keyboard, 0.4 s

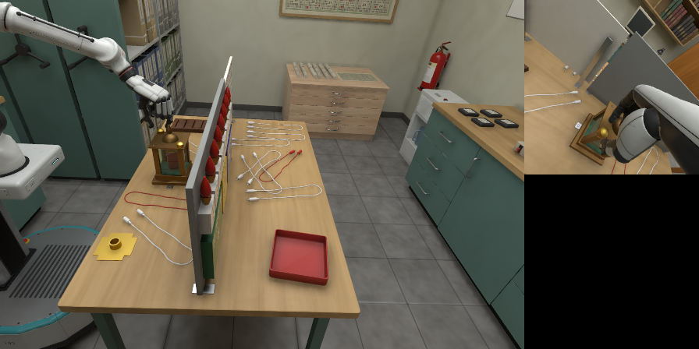R -377 543 1097, 1 100 -9, 100 -1 1, 23, tips 21 35 177, 22 98 178, 9 62 106, -14 57 94, -30 56 85. Base. Camera 753, 3 57 82, 100 -6 0

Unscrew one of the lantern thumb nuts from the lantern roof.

> f10 w1
